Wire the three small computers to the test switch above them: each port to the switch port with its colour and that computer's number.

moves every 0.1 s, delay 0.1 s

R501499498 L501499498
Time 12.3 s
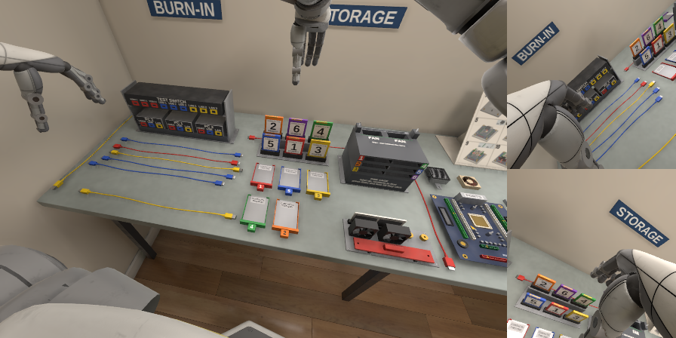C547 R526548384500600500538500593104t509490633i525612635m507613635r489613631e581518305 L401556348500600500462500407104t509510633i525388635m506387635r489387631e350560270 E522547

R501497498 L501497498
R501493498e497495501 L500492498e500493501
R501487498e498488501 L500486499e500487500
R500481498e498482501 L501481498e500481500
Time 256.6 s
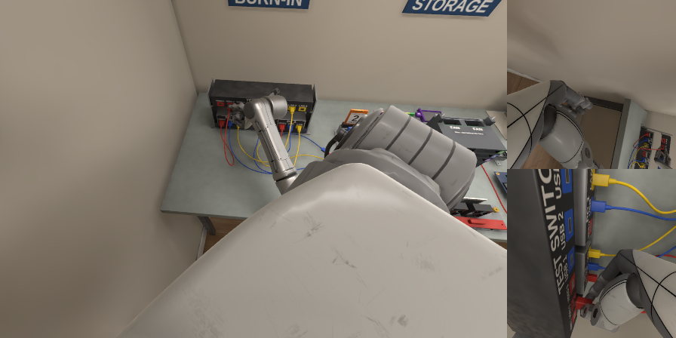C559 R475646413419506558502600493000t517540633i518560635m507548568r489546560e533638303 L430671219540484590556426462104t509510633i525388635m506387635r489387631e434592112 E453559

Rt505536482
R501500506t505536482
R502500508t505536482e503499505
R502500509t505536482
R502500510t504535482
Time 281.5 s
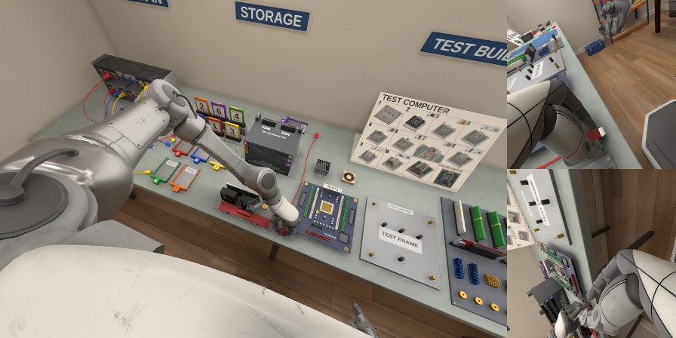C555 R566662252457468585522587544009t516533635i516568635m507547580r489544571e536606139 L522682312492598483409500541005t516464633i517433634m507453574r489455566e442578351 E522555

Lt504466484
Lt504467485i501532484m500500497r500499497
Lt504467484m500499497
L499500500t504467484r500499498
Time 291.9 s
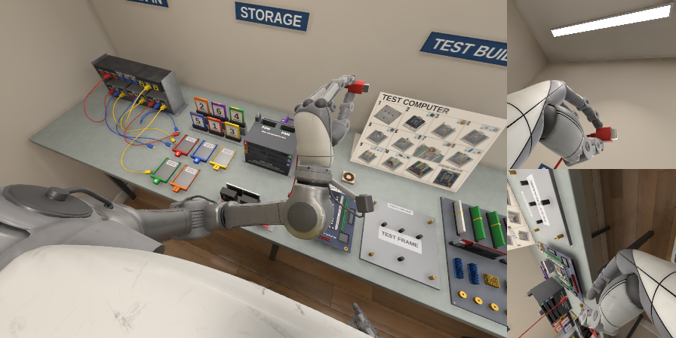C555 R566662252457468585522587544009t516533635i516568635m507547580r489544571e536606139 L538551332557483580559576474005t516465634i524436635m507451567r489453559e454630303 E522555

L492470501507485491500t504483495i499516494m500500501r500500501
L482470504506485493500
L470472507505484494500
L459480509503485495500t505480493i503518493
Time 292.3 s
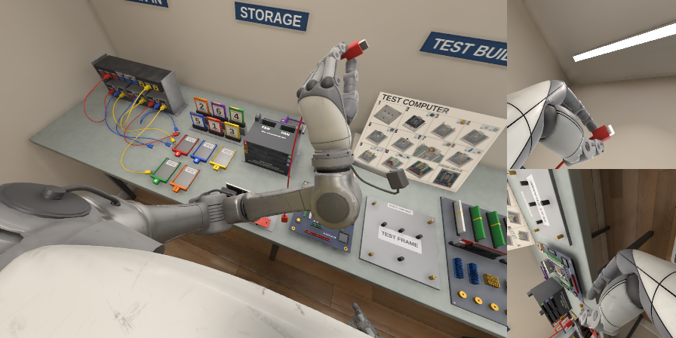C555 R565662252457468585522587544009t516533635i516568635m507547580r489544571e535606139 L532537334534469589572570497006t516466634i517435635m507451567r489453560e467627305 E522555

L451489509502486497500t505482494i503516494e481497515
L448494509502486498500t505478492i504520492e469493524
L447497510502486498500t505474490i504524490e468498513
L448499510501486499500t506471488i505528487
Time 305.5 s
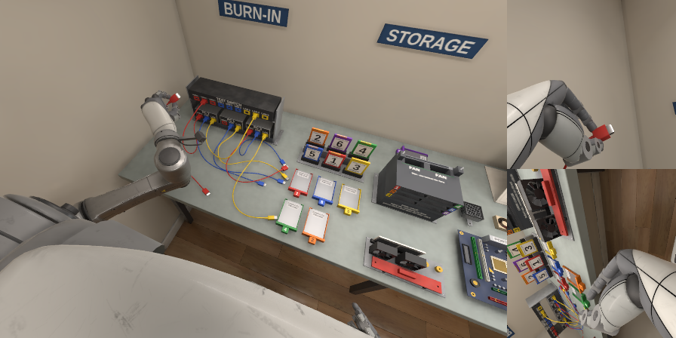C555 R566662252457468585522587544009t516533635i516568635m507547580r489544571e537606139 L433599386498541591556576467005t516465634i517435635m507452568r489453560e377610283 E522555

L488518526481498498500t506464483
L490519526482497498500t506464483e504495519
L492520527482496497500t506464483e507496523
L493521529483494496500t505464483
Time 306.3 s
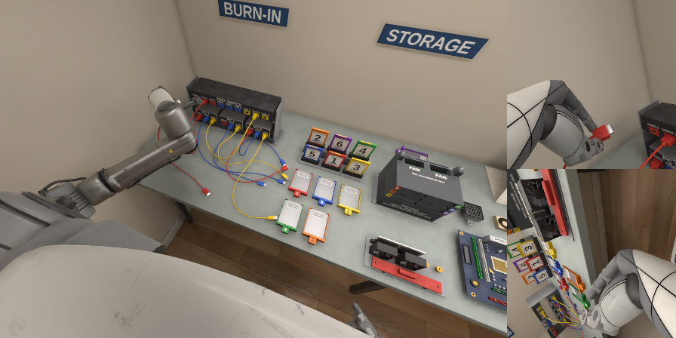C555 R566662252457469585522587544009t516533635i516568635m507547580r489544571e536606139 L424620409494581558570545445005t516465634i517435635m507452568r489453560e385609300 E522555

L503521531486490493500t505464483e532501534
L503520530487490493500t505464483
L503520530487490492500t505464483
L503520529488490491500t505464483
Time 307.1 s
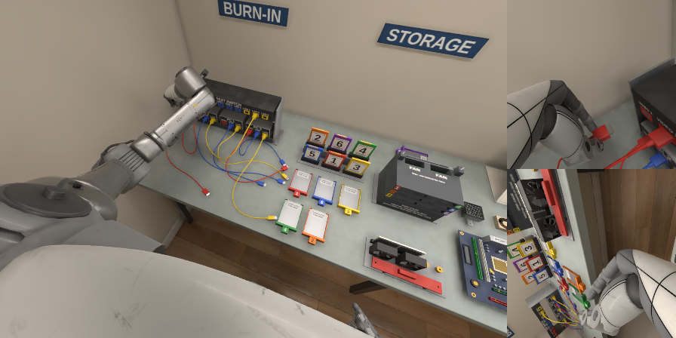C555 R566662251457469585522587543009t516533635i516568635m507547580r489544571e536606138 L424641433502597523591508459005t516465634i517435635m507452568r489453560e413606327 E522555

L503507513497497496500t505464483
L503503507499498498500t505464483
Lt505464483
Lt505467486i507533484
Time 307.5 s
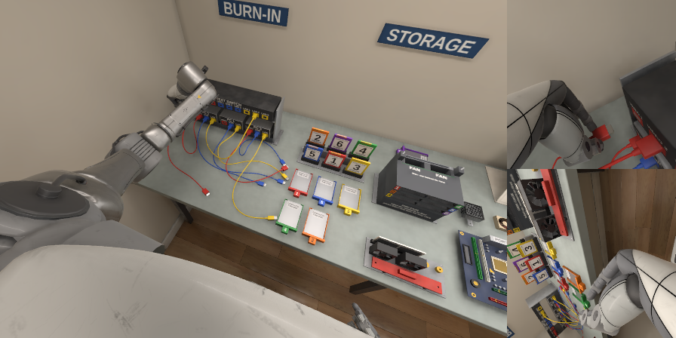C555 R566662251457469585522587543009t516533635i516568635m507547580r489544571e536606138 L424645437506598519593501464005t516465634i517435635m507452568r489453560e420603333 E522555

Lt504475491i505525489m500499499r500500499
Lt503483494i503518493
Lt503484495i503517494
L501498499
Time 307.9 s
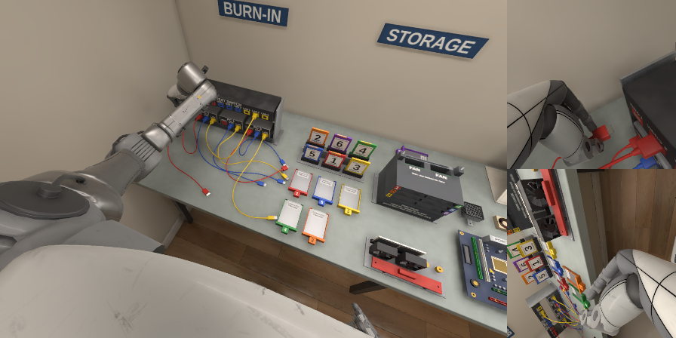C555 R566662251457469585522587544009t516533635i516568635m507547580r489544571e536606139 L424645438506598519593502464006t516465634i517435635m507451567r489453559e421603333 E522555

Lr500500501
L501498499
L501498499
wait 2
L503498506499500501500i503516494m499501501
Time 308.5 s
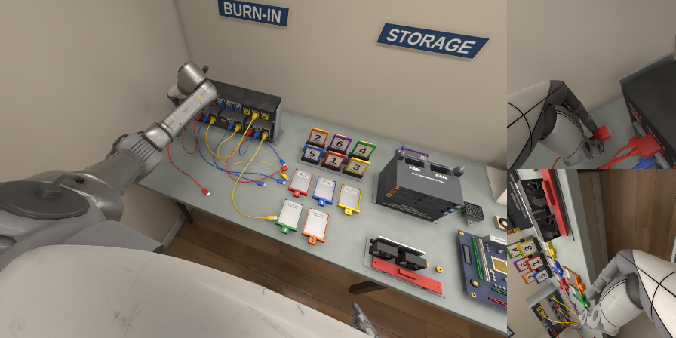C555 R566662251457469585522587544009t516533635i516568635m507547580r489544571e536606139 L425644438506598519593502464007t516466634i517435635m507451567r489453560e421603333 E522555

L506498513
L508498517t503481494i503518493
L508499516500501500500t504477492i503522491
L506498511t504473490i504525489
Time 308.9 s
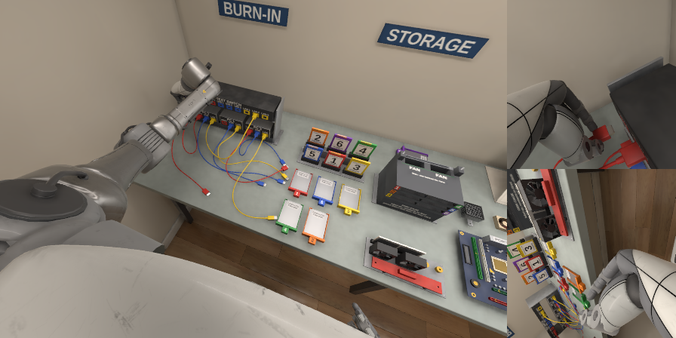C555 R566662251457469585522587543009t516533635i516568635m507547580r489544571e536606138 L427644444505598518593502463006t516466634i518435635m507452568r489453560e426599338 E522555

L503498507t505470488i506528487
L502498504t504471489i505527488
L502498503t503480493i503520492m500499499r500500499
L502499502t503484495i503516494
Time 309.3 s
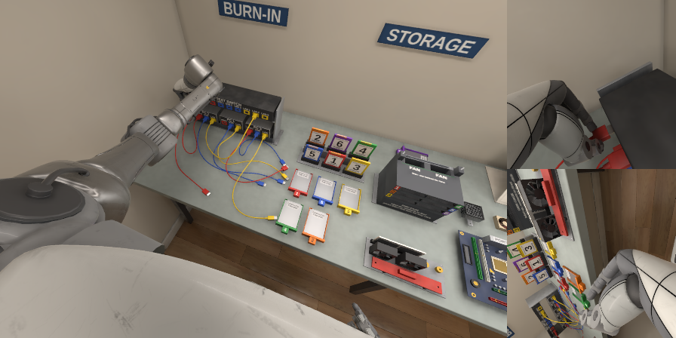C555 R566662251457469585522587544009t516533635i516568635m507547580r489544571e536606138 L428644447505598518593502463006t516465634i517435635m507452568r489453560e431595341 E522555

L502499501
Lt504479493i504520492m500500501r500500501
Lt504475491i504524490
Lt504472489i504527488
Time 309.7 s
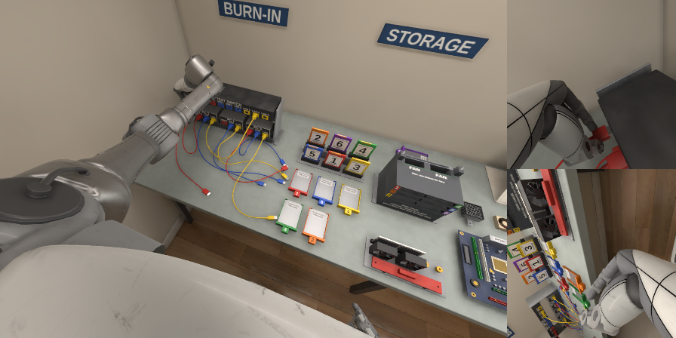C555 R566662252457468585522587544009t516533635i516568635m507547580r489544571e536606139 L429644448505598518593502463006t516465634i518435635m507451567r489453560e432595342 E522555

Lt505468487i506530485
Lt506465484i507533482
Lt506464483i507535481
Lt506463483i507534482
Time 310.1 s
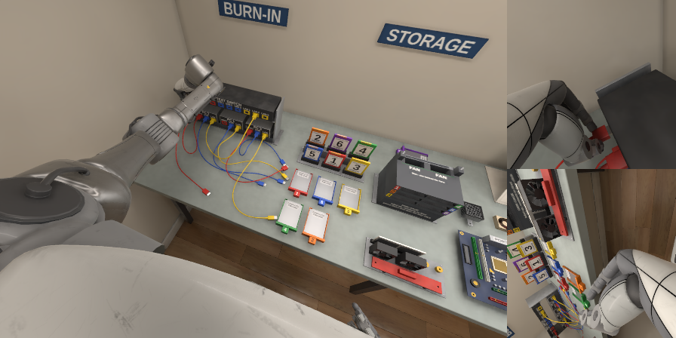C555 R566662252457468585522587544009t516533635i516568635m507547580r489544571e536606139 L429644448505598518593502463005t516465634i517436635m507451568r489453560e432595342 E522555

Lt506464483
L502499501t506464483
L503499503t506464483
L504499504t505464483
L504499505t505464483
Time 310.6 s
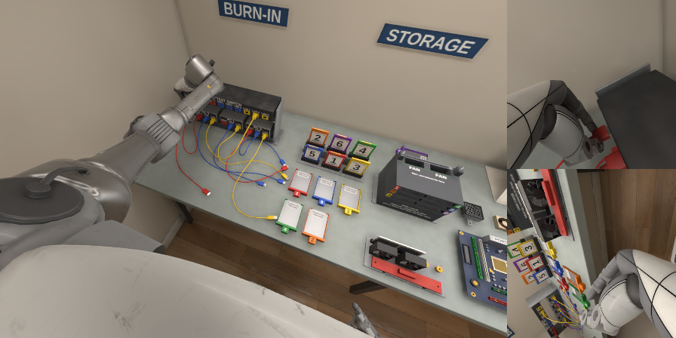C555 R566662252457468585522587544009t516533635i516568635m507547580r489544571e536606139 L429645449505598518593502463005t516465634i517436635m507451568r489453560e433594343 E522555

L505499506t505464483
L505500506t505464483
L506500507t505464483
L506500507t504463483
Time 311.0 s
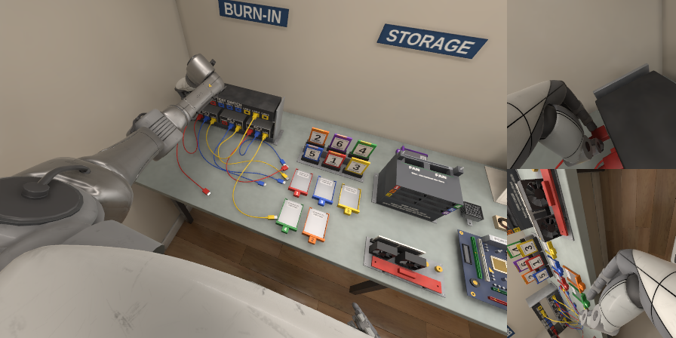C555 R566662252457468585522587544009t516533635i516568635m507547580r489544571e537606140 L429645450505598517593502463005t516465634i517436635m507451568r489453560e435593345 E522555

Lt504463483
L503500502t504464483
Lt504464483
Lt504463483
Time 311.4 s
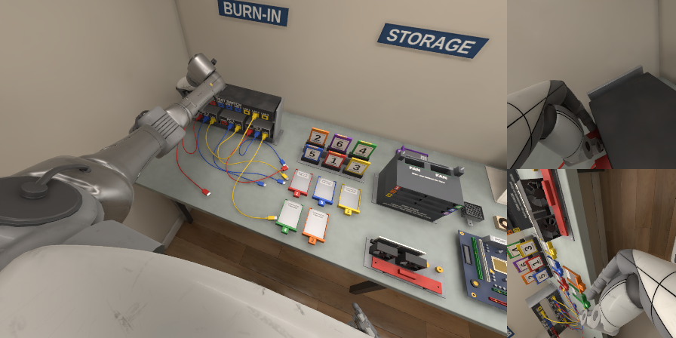C555 R566662252457469585522587544009t516533635i516568635m507547580r489544571e536606139 L430645451505598518593502463005t516465634i517435635m507451568r489453560e437591344 E522555

Lt504464483
Lt504464483
Lt504464483
Lt504463483
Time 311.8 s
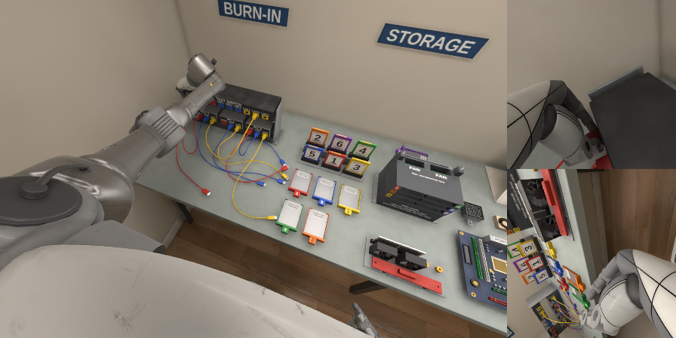C555 R566662252457469585522587544009t516533635i516568635m507547580r489544571e536606139 L430645451505598518593502463005t516465634i517436635m507451568r489453560e437591345 E522555

Lt504463483
Lt504464483
Lt504464483
Lt504464483
Lt504463483
Lt504463483
Lt504464483
Lt504464483
Lt504464483
Lt504463483
Lt504463483
Lt504464483
Lt504464483
Lt504464483
Lt504464483
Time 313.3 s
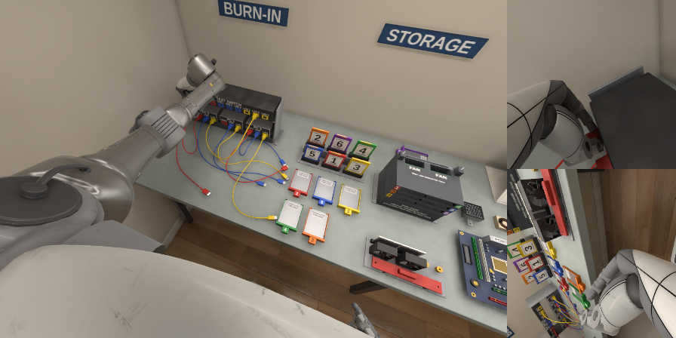C555 R566662252457469585522587544009t516533635i516568635m507547580r489544571e536606139 L430645451505598518593502463005t516465634i517435635m507451568r489453560e437591345 E522555

Lt504464483
Lt504464483
Lt504464483
Lt504464483
Lt504464483
Lt504464483
Lt504464483
Lt504464483
Lt504464483
Lt504464483
Lt504464483
Lt504464483
L503498500500500500500t504464483
Lt504464483
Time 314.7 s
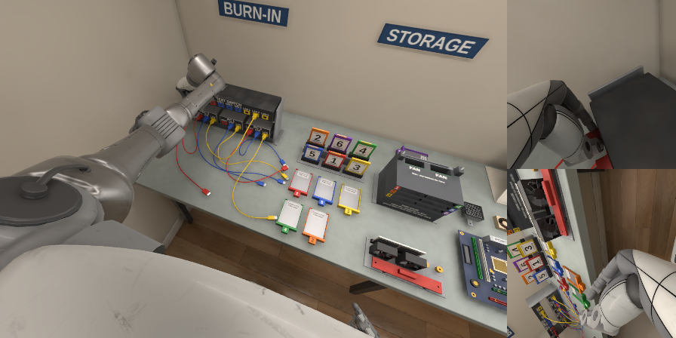C555 R566662252457469585522587544009t516533635i516568635m507547580r489544571e536606139 L430645451505598518593502463005t516465634i517435635m507451568r489453560e437591344 E522555

Lt504464483
Lt504464483
Lt504464483
Lt504464483
Lt504464483
Lt504464483
Lt504464483
Lt504464483
Lt504464483
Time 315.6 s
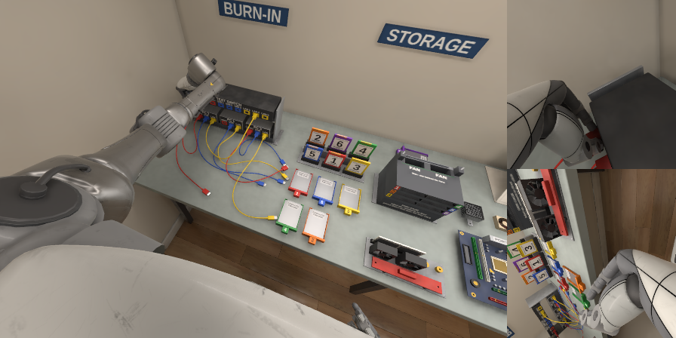C555 R566662252457469585522587544009t516533635i516568635m507547580r489544571e536606139 L430645451505598518593502463005t516465634i517435635m507451568r489453560e437591345 E522555

Lt504464483
Lt504464483
Lt504464483
Lt504464483
Lt504464483
Lt504464483
Lt504464483
Lt504464483
Lt504464483
Lt504464483
Lt504464483
Lt504464483
Lt504464483
Lt504464483
Lt504464483
Lt504464483
Lt504464483
Lt504464483
Lt504464483
Lt504464483
Lt504464483
Lt504464483
Lt504464483
Lt504464483
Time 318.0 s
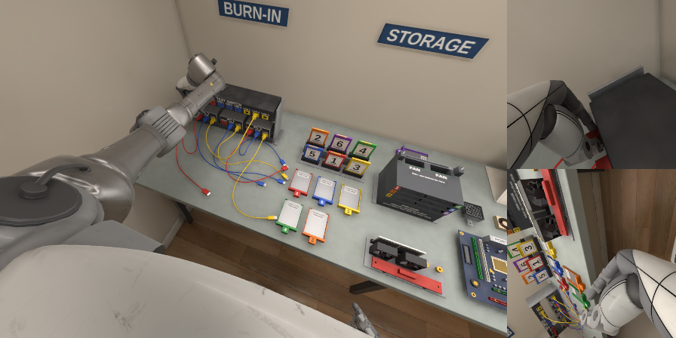C555 R566662252457469585522587544009t516533635i516568635m507547580r489544571e536606139 L430645451505598518593502463005t516465634i517435635m507451568r489453560e437591345 E522555

Lt504464483
Lt504464483
Lt504464483
Lt504464483
Lt504464483
Lt504464483
Lt504464483
Lt504464483
Lt504464483
Lt504464483
Lt504464483
Lt504464483
Lt504464483
Lt504464483
Lt504464483
Lt504464483
Lt504464483
Lt504464483
Lt504464483
Lt504464483
Lt504464483
Lt504464483
Lt504464483
Lt504464483
Lt504464483
Lt504464483
Lt504464483
Lt504464483
Lt504464483
Lt504464483
Lt504464483
Lt504464483
Lt504464483
Lt504464483
L503498499t504464483
L503497499t504464483
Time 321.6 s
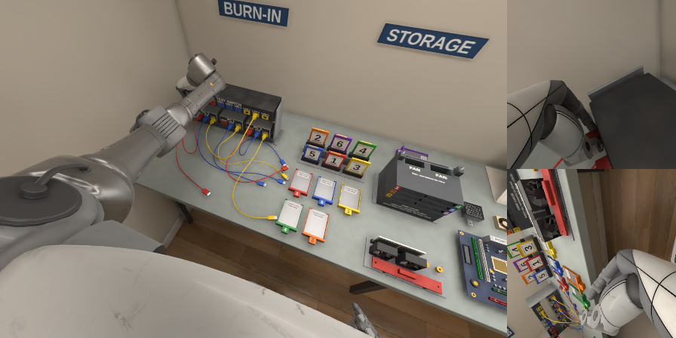C555 R566662252457469585522587544009t516533635i516568635m507547580r489544571e536606139 L430645451505598518593502463005t516464634i517435635m507451568r489453560e437591345 E522555

Lt504464483
L503497500t504464483
L503497501t504464483
L504497502t504464483i507535481
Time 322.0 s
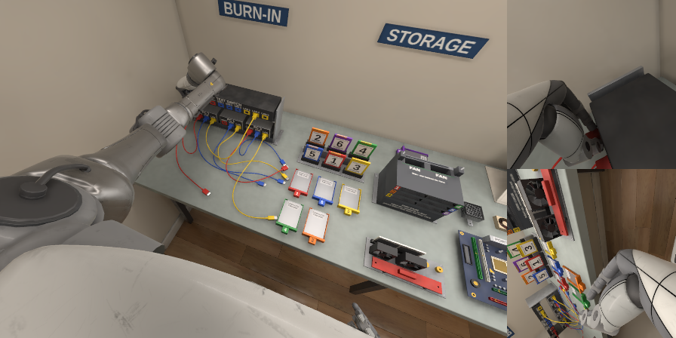C555 R566662251457469585522587544009t516533635i516568635m507547580r489544571e536606139 L430645451505598518593502463005t516465634i517435635m507451568r489453560e437591345 E522555

Lt504464483
L504497502t504464483
L504498503t504464483
Lt504464483
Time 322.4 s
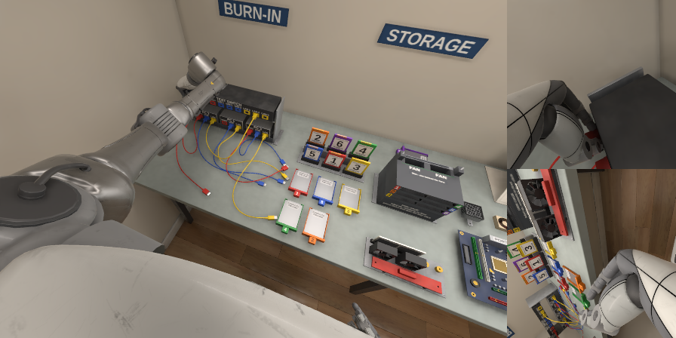C555 R566662252457468585522587544009t516533635i516568635m507547580r489544571e536606139 L430644452505598517593502463005t516465634i517435635m507451568r489453560e438590346 E522555

Lt504464483
Lt504464483
Lt504464483
Lt504464483
L505499501t504464483
L506499501t504464483
L507499502t504464483
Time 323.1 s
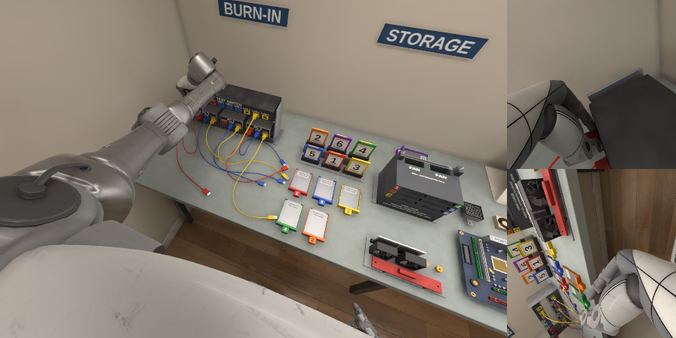C555 R566662252457468585522587544009t516533635i516568635m507547580r489544571e537606139 L430644452505598517593502463005t516465634i517435635m507451568r489453560e439590346 E522555

Lt504464483
L507499503t504464483
L508499503t504465483
L508498504t504465483
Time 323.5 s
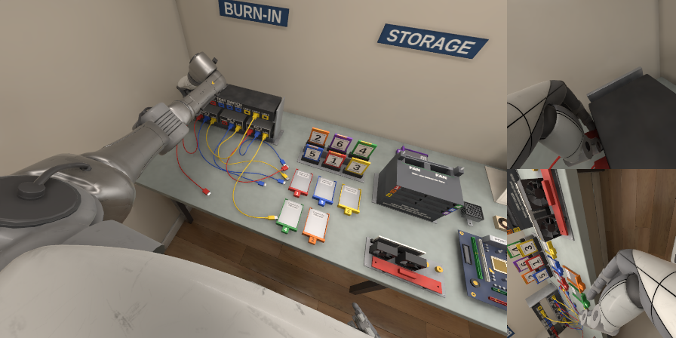C555 R566662252457468585522587544009t516533635i516568635m507547580r489544571e537606139 L431644452504598517593502464005t516464634i517435635m507451568r489453560e440590346 E522555

Lt504465483
Lt504465484
Lt503465484
Lt503465484
Lt503465484
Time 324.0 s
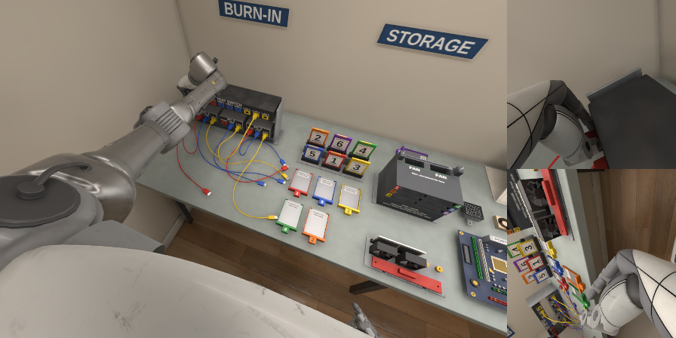C555 R566662252457468585522587544009t516533635i516568635m507547580r489544571e537606139 L431644453504598517593502464005t516464634i517435635m507451568r489453560e441589347 E522555

L507500503t503465484
Lt503465484
L507501504t503465484
L507501505t503465484
Lt504464483i507535482
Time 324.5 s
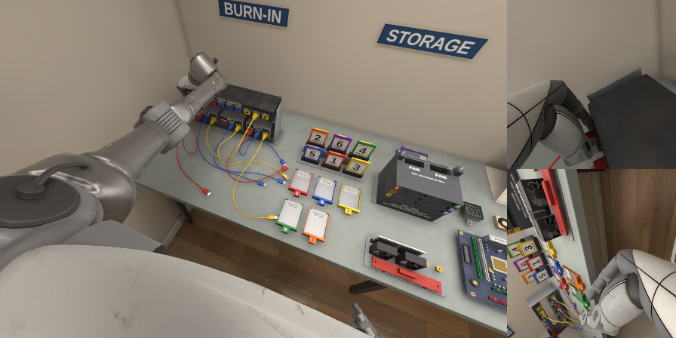C555 R566662252457468585522587544009t516533635i516568635m507547580r489544571e537606140 L431645453504598517593502464005t516464634i517435635m507451568r489453560e441589347 E522555

L508500506t504464483
L508501507t504465483
Lt504465483
Lt504465483
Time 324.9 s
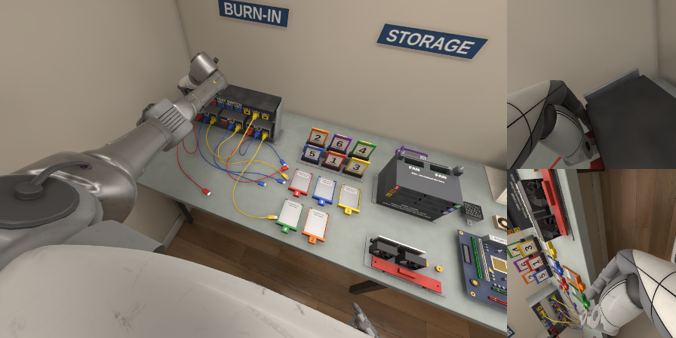C555 R566662252457468585522587544009t516533635i516568635m507547580r489544571e537606140 L431645454504598517593502464005t516464633i517434635m507451568r489453560e443588348 E522555

Lt504465483
Lt504465483
Lt504465483
Lt504465483
L505501503t504465483
L502500500t504465483
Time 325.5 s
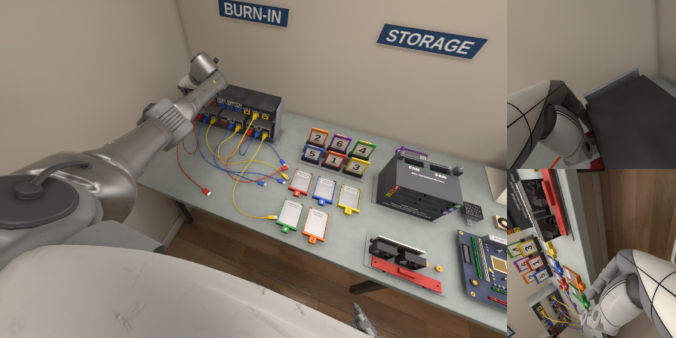C555 R566662252457468585522587544009t516533635i516568635m507547580r489544571e537606140 L431645454504598517593502464005t516463633i517434635m507451568r489453560e443588348 E522555

L500499497t504465483
L499499496t504465483
L499498494t504465483
L499498491t504465483
